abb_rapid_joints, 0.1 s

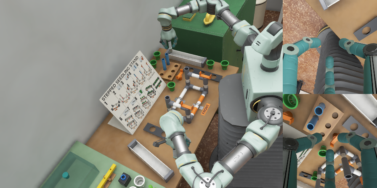R joints 109 66 -108 86 -117 108 4, 487 -474 205, 0 0 -100, -94 33 0, 34, tips 0 -25 146, 22 13 146, -22 13 146. L joints 89 52 -80 121 -127 122 -10, 413 238 201, -2 0 -100, 80 -60 -2, 40, tips 0 28 146, 24 -14 147, -24 -14 147. Torso joints 331. Base. Camera 287 826 1329, 23 -62 -75, -97 -12 -20
T_ROB_R: MoveAbsJ [108.5,65.6,-108.2,86.1,-117.1,108.4,3.6], vmax, fine, tool0;
T_ROB_R: g_MoveTo 34.0;
T_ROB_R: Set_thumb [0.0,-25.0,146.5];
T_ROB_R: Set_index [21.6,12.7,146.3];
T_ROB_R: Set_middle [-21.6,12.6,146.3];
T_ROB_L: MoveAbsJ [88.9,52.0,-79.8,121.1,-126.7,122.0,-9.6], vmax, fine, tool0;
T_ROB_L: g_MoveTo 39.8;
T_ROB_L: Set_thumb [0.0,27.8,146.3];
T_ROB_L: Set_index [24.5,-13.7,146.9];
T_ROB_L: Set_middle [-23.8,-14.4,146.6];
Set_torso [331.3];
Set_base [0.0,0.0,0.0];

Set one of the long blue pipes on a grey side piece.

T_ROB_R: MoveAbsJ [103.8,62.2,-109.0,75.1,-114.1,102.8,-12.3], vmax, fine, tool0;
T_ROB_R: g_MoveTo 33.9;
T_ROB_R: Set_thumb [0.0,-24.6,146.4];
T_ROB_R: Set_index [21.2,12.3,146.2];
T_ROB_R: Set_middle [-20.8,12.1,146.2];
T_ROB_L: g_MoveTo 39.7;
T_ROB_L: Set_thumb [0.0,27.4,146.4];
T_ROB_L: Set_index [24.4,-13.5,146.9];
T_ROB_L: Set_middle [-23.9,-14.5,146.6];
